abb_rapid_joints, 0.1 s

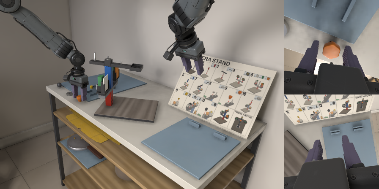R joints -11 65 -43 119 -2 -47 73, 350 -311 277, 53 0 -85, 0 -100 0, 43. L joints -28 10 -12 78 -4 -49 31, 159 237 25, 0 0 -100, 23 -97 0, 52. Torso joints 761. Base. Camera -359 -756 511, 65 65 -39, 72 -69 4
T_ROB_R: MoveAbsJ [-11.0,64.8,-42.8,119.5,-1.9,-47.5,73.1], vmax, fine, tool0;
T_ROB_R: g_MoveTo 42.7;
T_ROB_L: MoveAbsJ [-27.6,9.6,-12.0,78.4,-4.0,-49.2,31.5], vmax, fine, tool0;
T_ROB_L: g_MoveTo 52.0;
Set_torso [760.5];
Set_base [0.0,0.0,0.0];

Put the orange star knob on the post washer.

T_ROB_L: g_MoveTo 12.1;
Set_base [0.0,0.1,0.0];
